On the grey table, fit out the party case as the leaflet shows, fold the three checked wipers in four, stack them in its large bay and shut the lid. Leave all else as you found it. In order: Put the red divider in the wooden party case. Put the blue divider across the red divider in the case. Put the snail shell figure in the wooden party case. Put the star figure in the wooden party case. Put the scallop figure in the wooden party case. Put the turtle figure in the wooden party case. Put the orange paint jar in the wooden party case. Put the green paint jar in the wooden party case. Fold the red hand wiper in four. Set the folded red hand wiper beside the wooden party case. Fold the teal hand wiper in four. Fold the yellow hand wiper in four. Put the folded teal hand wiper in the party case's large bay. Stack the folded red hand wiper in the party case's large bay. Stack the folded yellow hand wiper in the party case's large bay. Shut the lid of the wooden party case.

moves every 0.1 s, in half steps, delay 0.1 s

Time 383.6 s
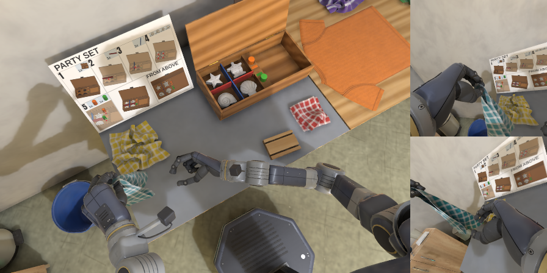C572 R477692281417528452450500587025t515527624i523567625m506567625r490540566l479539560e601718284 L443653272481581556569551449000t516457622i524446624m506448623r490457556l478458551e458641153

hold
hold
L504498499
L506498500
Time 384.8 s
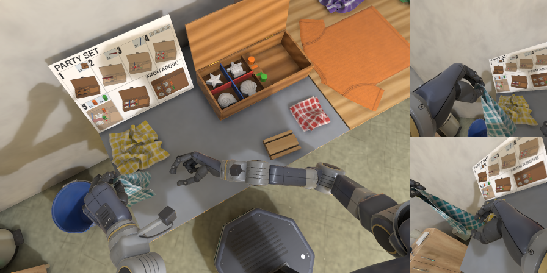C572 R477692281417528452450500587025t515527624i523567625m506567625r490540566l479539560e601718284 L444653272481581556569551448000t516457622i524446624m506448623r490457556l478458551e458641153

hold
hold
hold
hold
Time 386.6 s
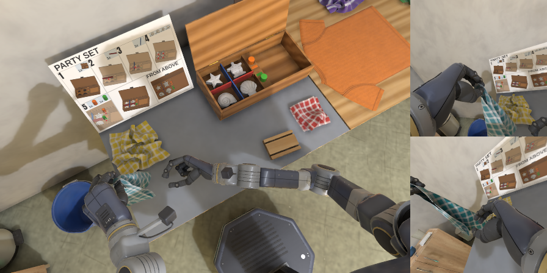C572 R470695279416524451449500586017t515532624i524565625m506564625r490540565l479539559e596718283 L444653272481581556569551448000t516457622i524446624m506448623r490457556l478458551e458641153

R469512487496500508500t500501500i500499500m500499500
R471510488497500505500t500499501i500500501m500499501e478496497
R475508489497500503500t500501500
R483506493499500503500t500505498i500498499m500498499r500500499l501500499
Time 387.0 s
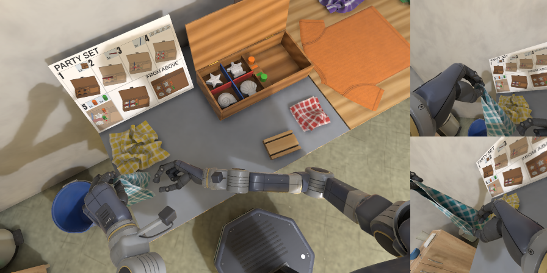C572 R462697276416520450449500586016t515532624i523564625m506563625r490540566l478539560e592717281 L444653272481581556569551448000t516457622i524446624m506448623r490457556l478458551e458641153

R490506495499500503500t500501500i500499500m500499500r500501500l501500500
R496500495t500505499i500497499m500497499r500500499l500500499
Rt501508498i499495499m500496499r500500497l500500497
Rt500497501i500499500m500500501r500500501l500500501
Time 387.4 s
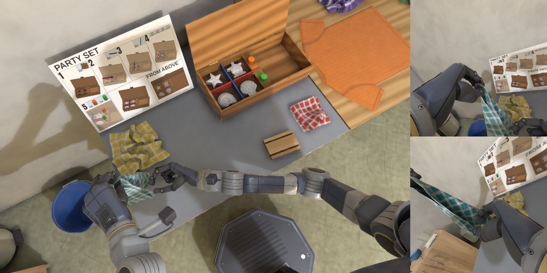C572 R459698275416518449448500586012t515535623i523563625m506561625r490540565l479539559e589717280 L444653272481581556569551448000t516457622i524446624m506448623r490457556l478458551e458641153

Rt500498500m500500501r500500501l500500501
Rt499493502m500502501r500500502
hold
R503500501
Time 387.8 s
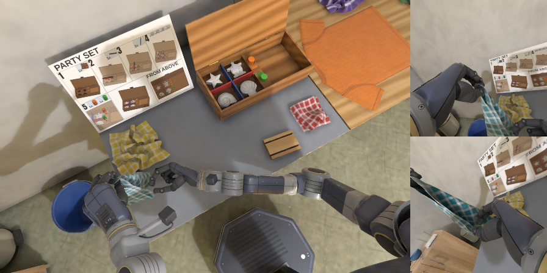C572 R459698275416518449449500586012t515534624i523561625m506560625r490540566l478539559e589717280 L444653272481581556569551448000t516457622i524446624m506448623r490457556l478458551e458641153

hold
R504498501
hold
hold
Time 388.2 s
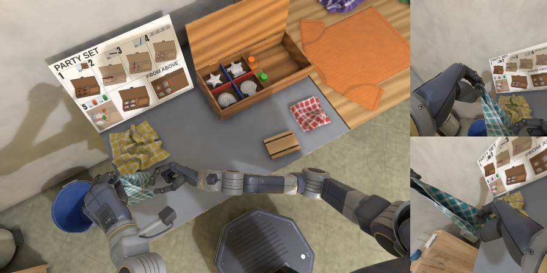C572 R459698275416518449449500586014t515532624i523561625m506561625r490540566l478539559e589717280 L444653272481581556569551448000t516457622i524446624m506448623r490457556l478458551e458641153

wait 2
R502498499
R497498499
R490498495
R486498494
R486498494
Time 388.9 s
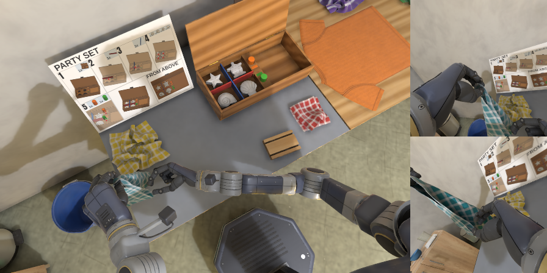C572 R457698274416518449448500586014t515532624i523561625m506561625r490540566l478539559e588717280 L444653272481581556569551448000t516457622i524446624m506448623r490457556l478458551e458641153

R486498496
R487498500
R489498499t500502499m500499499
R493498498t501507499i500498500m500497499r500500499
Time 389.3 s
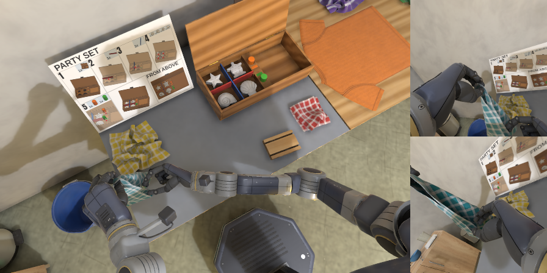C572 R454698274416518449448500586014t515532624i523561625m506561625r490540566l478539559e585716280 L444653272481581556569551449000t516457622i524446624m506448623r490457556l478458551e458641153

R493498498t500501500i500501500m500499500r499500500
R491498497t500505499i500499500m500498500r500500499
R491498497t500498501i500498501m500500501r500500501
R491500497t500502500i500499500m500499500
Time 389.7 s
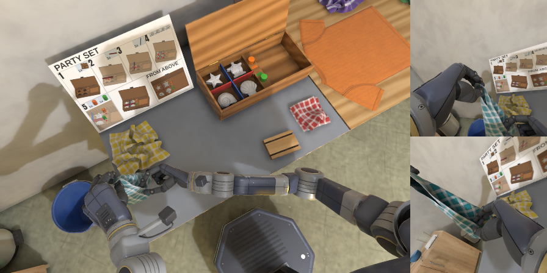C572 R451698273416518449448500586008t515537624i523561625m506559625r490540565l478539559e583715280 L444653272481581556569551448000t516457622i524446624m506448623r490457556l478458551e458641153

R492498496t501506498i500497499m500497499r500501498l501501498
R494498496t501509497i500496498m500495498r500500497
R497498497t500504499i500498499m500497499r500500497l501500497
Rt499500500m500499500r500500497l500500498
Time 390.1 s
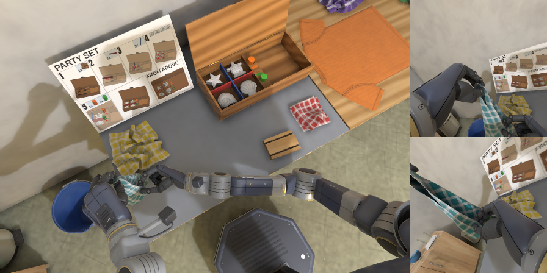C572 R449699273416518449448500586000t516542622i523557624m506555624r490540564l479540557e581714279 L444653272481581556569551448000t516457622i524446624m506448623r490457556l478458551e458641153

Rt499498501i500501501m500501501r500500497l500500498
R502498499t500497501r500501498l500501498
Rt500497501l500500499
Rr500501501l500500501
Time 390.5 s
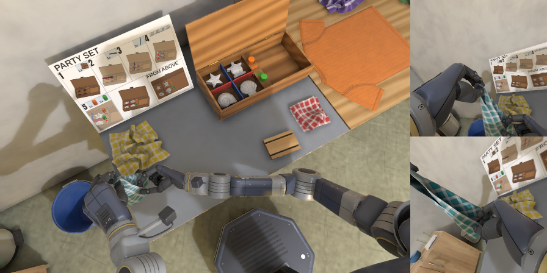C572 R449698273416518449449500586002t515540623i524558625m506556625r490541561l479540555e580714279 L444653272481581556569551448000t516457622i524446624m506448623r490457556l478458551e458641153

Rr500500502
Rt500499501m500501500r500500502l500500502
Ri500501500r500500502
Rl501499502
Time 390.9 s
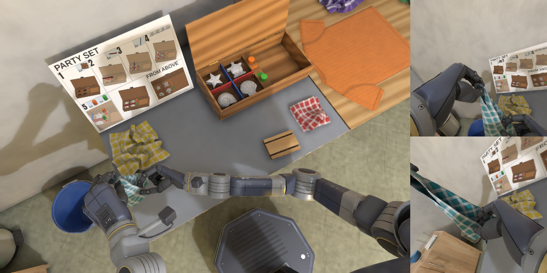C572 R449698273416518449449500586004t515538624i524558625m506557625r490541562l478540556e580714279 L444653272481581556569551448000t516457622i524446624m506448623r490457556l478458551e458641153

hold
Rr500499501
Ri500499500
hold
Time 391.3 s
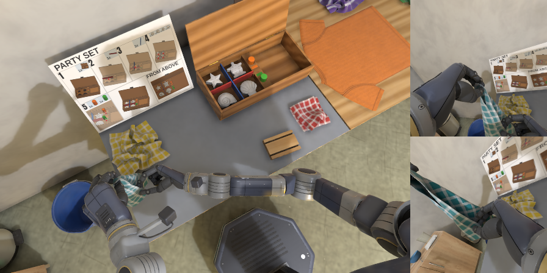C572 R449698273416518449449500586005t515538624i524559625m506557625r490540564l479539558e580714279 L444653272481581556569551448000t516457622i524446624m506448623r490457556l478458551e458641153

Rl500500501
Rr500500501
hold
hold
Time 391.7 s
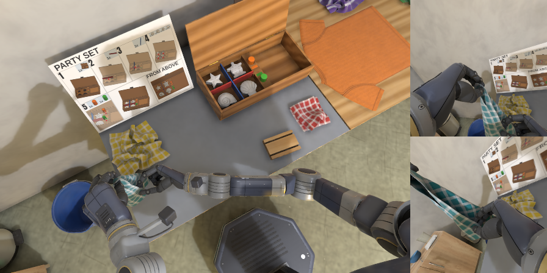C572 R449698273416518449449500586005t515538624i524558625m506557625r490540565l479539559e580714279 L444653272481581556569551448000t516457622i524446624m506448623r490457556l478458551e458641153

hold
R502498499
R501498502t500499500i500501500
R499498504t500497500i500502500m500502500
R497498505t500495500i500503500m500504500r500500501l500500501
R497500503t500495500i500503500m500504500
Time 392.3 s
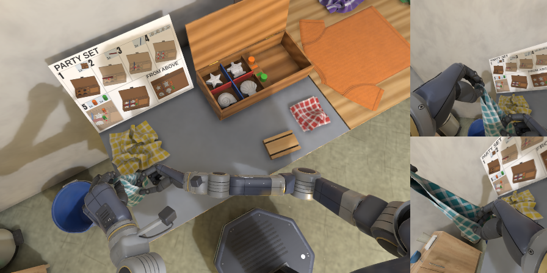C572 R449698273416518449449500586007t515536624i524559625m506558625r490540565l479539559e580714280 L444653272481581556569551448000t516457622i524446624m506448623r490457556l478458551e458641153

R497502499
R497500497
R499500496
R499500498
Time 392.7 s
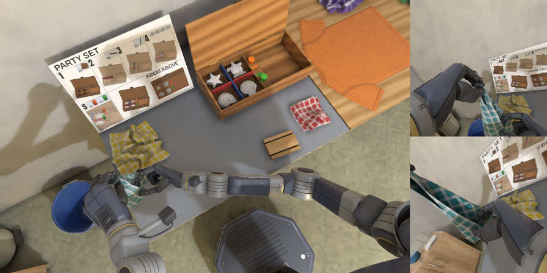C572 R447699273416518449448500586014t515532624i524562625m506561625r490540566l479539560e579713280 L444653272481581556569551448000t516457622i524446624m506448623r490457556l478458551e458641153

hold
hold
R504498499
hold
hold
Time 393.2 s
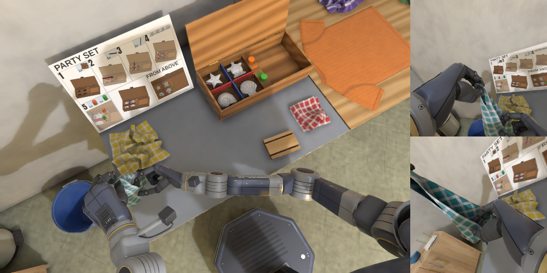C572 R447699273416518449448500586014t515532624i524562625m506561625r490540566l479539560e579713279 L444653272481581556569551448000t516457622i524446624m506448623r490457556l478458551e458641153

hold
hold
R504498499500508500500
R506498498500518500500
R507498496500524500500
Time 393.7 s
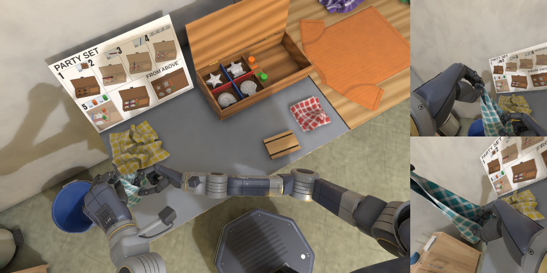C572 R447699273415518451450500587014t515532624i524562625m506561625r490540566l479539560e579714278 L444653272481581556569551448000t516457622i524446624m506448623r490457556l478458551e458641153

R506498498500528500500
R506500498500530500500e488514449
R508498498501532502500 L502498499e503494501
R508498499501528502500
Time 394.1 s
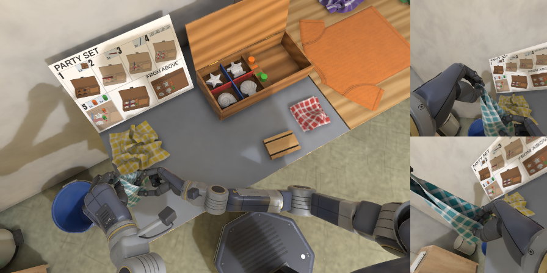C572 R448699274407518469468500595015t515532624i524562625m506561625r490540566l479539560e577718265 L444653272481581556569551449000t516457622i524446624m506448623r490457556l478458551e458641153

R506496498501522502500
R504498499500512500500
hold
R503498501
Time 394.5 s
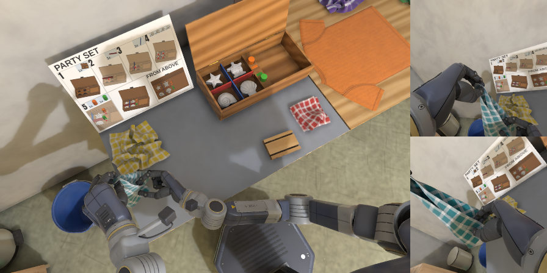C572 R448699274403518484484500599015t515532624i524562625m506561625r490540566l479539560e575719260 L444653272481581556569551448000t516457622i524446624m506448623r490457556l478458551e458640153

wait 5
Rt500502500i500498500m500498500
Rt500505499i500499500m500499500
Rt501510497i499496499m500496499r500500498l500500498
Rt501514496i499494498m500495498r500500497l501500497
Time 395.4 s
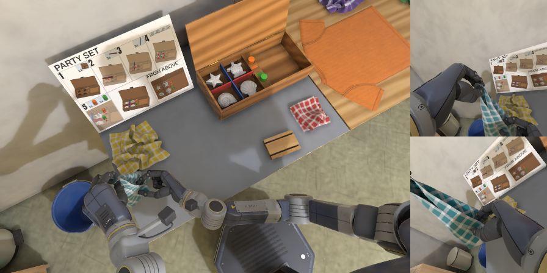C572 R448699274403518484484500599011t515534624i524561625m506560625r490540566l479539560e575719260 L444653272481581556569551448000t516457622i524446624m506448623r490457556l478458551e458640153

hold
Rm500497499r500500497l501501497
Rt500505498i500497499m500497499r500500497
Rl500500498
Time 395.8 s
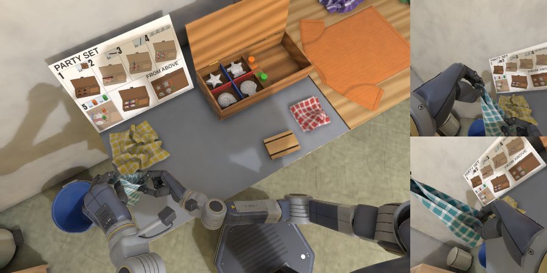C572 R448699274403518484484500599000t516544622i523557624m506557624r491540563l479539557e575719260 L444653272481581556569551448000t516457622i524446624m506448623r490457556l478458551e458640153

Rt500505498m499497499r500500497l500500498
Rl500500498
Rr499500497l500501498
Rr499501498l500501498
hold
Rr500501499l500501499
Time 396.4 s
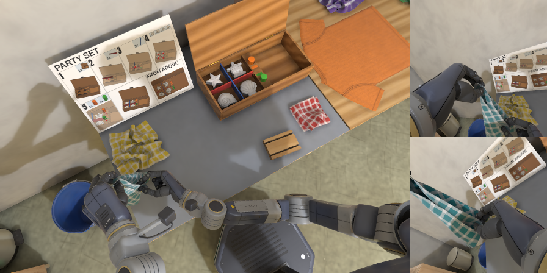C572 R448699274403518484484500599000t516544621i523556624m505555623r490540558l479541552e575719260 L444653272481581556569551448000t516457622i524446624m506448623r490457556l478458551e458640153

Rr500501499l500501499
hold
Rr500501499
Rr500502499
R508496499501500497500 L503500495499502498500
R515494501504500492500 L502500493501504496500
R521494502506498487500 L500502487501508491500
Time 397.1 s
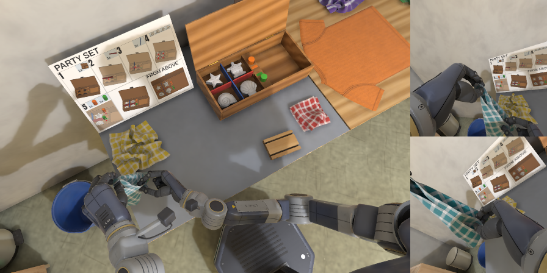C572 R449699274403519484484500599000t516544621i523556624m505555623r490543556l478542551e575719260 L444653271483581556569550448000t516457622i524446624m506448623r490457556l478458551e459640152

R527492500507496483500 L499502484501510489500
R530490501507496481500 L499502484501510489500
R530488501507496481500 L499502484502510487500e506534487
R529488499507494483500 L497502484502508487500e503542489
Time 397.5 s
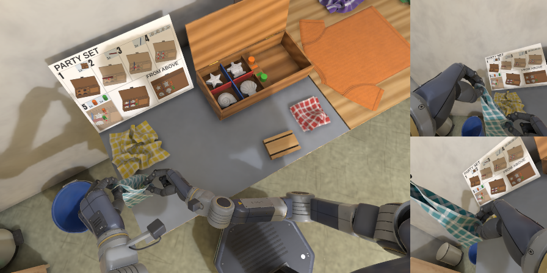C572 R455698275407532483482497598000t516544621i523556624m505555623r490543556l478542551e576719262 L443654268493582557569545443000t516457622i524446624m506448623r490457556l478458551e461644148

R529486499509494482500 L499504484502508487500e502542493
R527484500508496481500e502494506 L499504484500510487500e503542495
R527482500507496481500e488492514 L499504484501510489500e501544497
R525484498507496481500e485492519 L499504484501510489500e502544499
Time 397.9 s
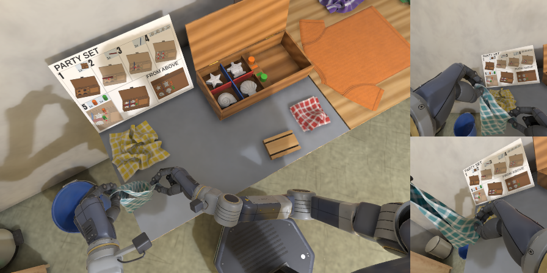C572 R461695274414547482477494597000t516545621i523556624m505555623r490543556l478542551e576718264 L443656265507581558569538439000t516457622i524446624m506448624r490457556l478458551e462655146

R525482498507496481500 L499502484502510487500e501544502
R524478497507496481500 L499502484502510487500e500542506
R524478497508496481500 L499504484500510487500e499542504
R522478497509496482500 L500504485500510487500e497538511
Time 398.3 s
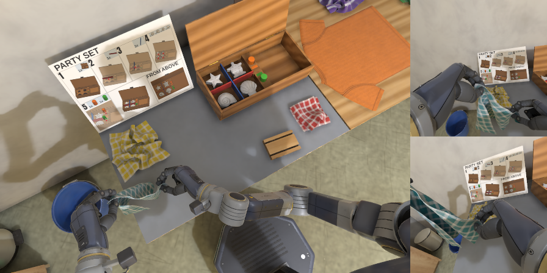C572 R466692274421559483473493596000t516545621i523556624m505555623r490543556l478542551e574716267 L442656262517579559568534434000t516457622i524446624m506448624r490457556l478458551e462663146

R522478497507496483500 L500504485500510487500e499538509
R522476495507496481500 L499504484501508489500e501536508
R520476496507496481500 L499504484503508489500e501536510
R519474494507496481500 L499504484502510487500e499532515
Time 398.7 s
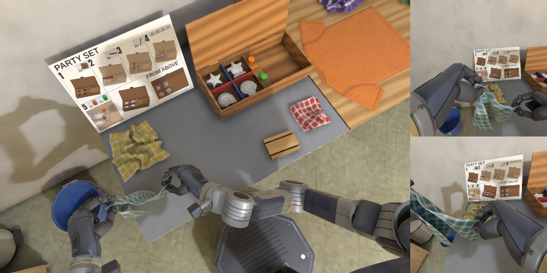C572 R471688274431570484469491595000t516545621i523556624m505555623r490543556l478542551e569712269 L442658258529577558566528430000t516457622i524446624m506448624r490457556l478458551e462671148

R519474494508496481500 L500504485500510487500e498526513
R517474495508496481500 L500504485500510487500e499522511
R517474495507496481500 L499504484500510487500
R517474493507496483500 L497504484503510489500
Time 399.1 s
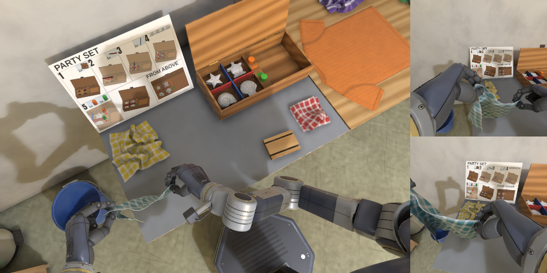C572 R475682273443581487465491593000t516545621i523556624m505555623r490543556l478542551e561704272 L442659254542572555562521425000t516457622i524446624m506448624r490457556l478458551e462677151

R514472491507496483500 L499504484503510489500
R514472491507494481500 L500504485500510487500
R512470492508496481500 L500504485500510487500
R512470492508496481500 L500504485502510487500
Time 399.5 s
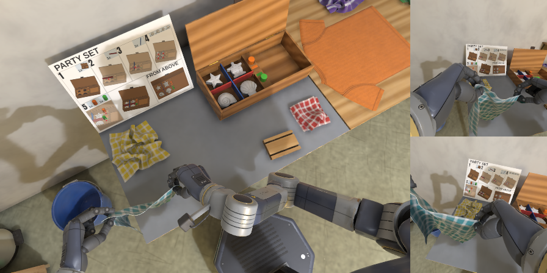C572 R478677271454588489461491591000t516545621i523556624m505555623r490543556l478542551e556698273 L441660252551568553559517421000t516457622i524446624m506448624r490457556l478458551e462679152

R511468488507496481500 L499504484502510487500
R509466489507496483500 L499504484501510489500
R507464489507496483500e463476445 L499504484501508489500
R507466489507496483500e457494379 L500504485501508489500
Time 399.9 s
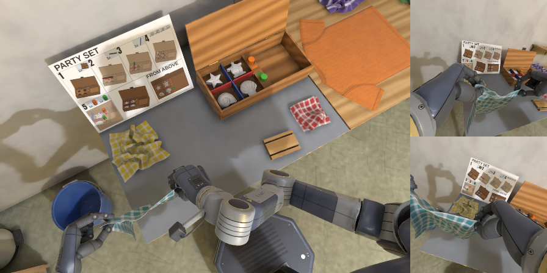C572 R480671270467594494457491590000t516545621i523556624m505555623r490543556l478542551e550688273 L441661248561562550554513417000t516457622i524446624m506448624r490457556l478458551e462681153

R508472485508496481500e465490371 L500504485502510487500
R506476487509496482500e475476403 L500504485503510489500
R505478490508498485500e481470428 L501504489501508491500
R504482492505498488500e487474452 L502502493499506492500
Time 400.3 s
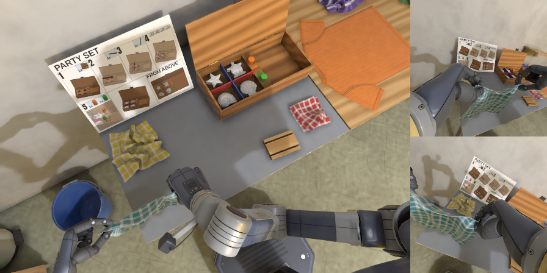C572 R481665267480598497453493588000t516545621i523556624m505555623r490543556l478542551e543685250 L440662245569555546550510414000t516457622i524446624m506448624r490457556l478458551e462683154

R504484492504498492500e491480473 L502502493498504494500
Re496488489
R503496497502500499500
hold
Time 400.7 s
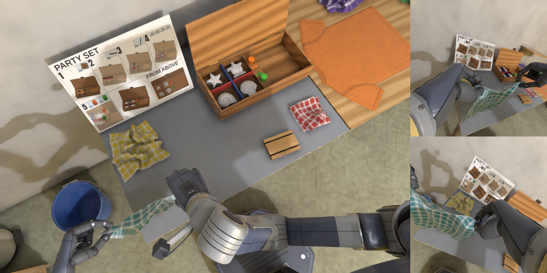C572 R481662266485599499451493587000t516545621i523556624m505555623r490543556l478542551e541681243 L440662244572553544548507412000t516457622i524446624m506448624r490457556l478458551e462683155

hold
hold
hold
hold
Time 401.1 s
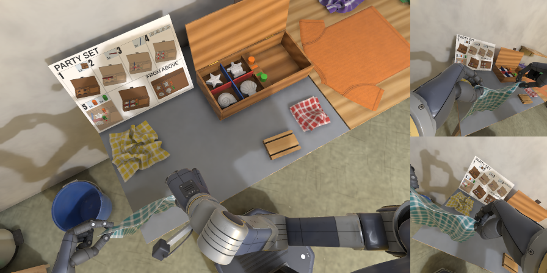C572 R481662266485599500451493587000t516545621i523556624m505555623r490543556l478542551e541681243 L440662244572553544548507413000t516457622i524446624m506448624r490457556l478458551e462683155

hold
hold
hold
L502498499502500499500
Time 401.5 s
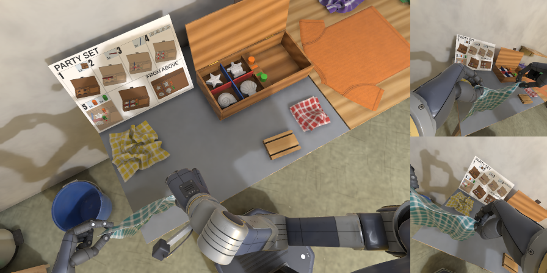C572 R481662266485599500452493587000t516545621i523556624m505555623r490543556l478542551e541681243 L440662244572553544548507413000t516457622i524446624m506448624r490457556l478458551e462683155

hold
hold
hold
hold
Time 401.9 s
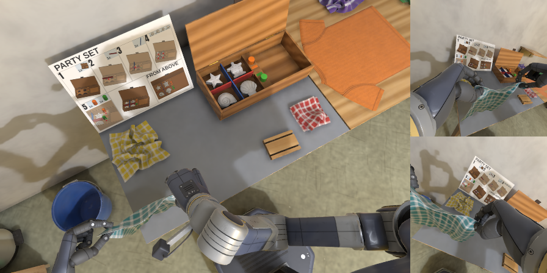C572 R481662266485599500452493587000t516545621i523556624m505555623r490543556l478542551e541681243 L440662244573553544548508413000t516457622i524446624m506448624r490457556l478458551e462683155

R501506497 L503506497
R503514495e503508484 L503516495498500501500
R501522491497500499500e505512471 L502524493
R500528487e508516466 L501530491497500499500
R500534487497500499500e511520467 L501534489
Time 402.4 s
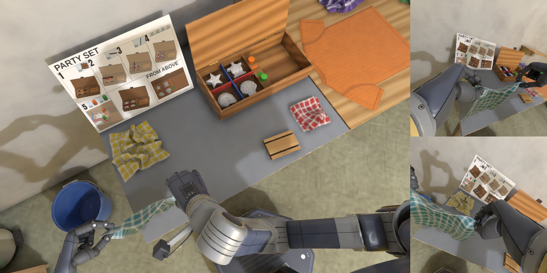C572 R481665265485599499452494587000t516545621i523556624m505555623r490543556l478542551e542683240 L440666243572553544548507413000t516457622i524446624m506448624r490457556l478458551e463685155

R503534489497500499500e512518467 L501536489497500499500
R503532491497500499500e514516466 L501536491
R501532491497500499500e512514467 L501534491497500499500
R501532496497500499500e512514473 L501534491
